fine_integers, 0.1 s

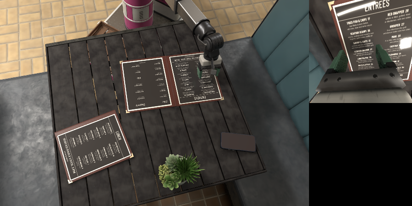R 380 721 52, 24 21 -95, 66 -75 0, 75. Camera 1079 806 1144, -35 -19 -92, -53 85 3
37966,72074,5215,-28025,-10605,-4552,7501

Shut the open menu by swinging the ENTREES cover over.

38116,71483,2874,-28027,-10608,-4550,7500
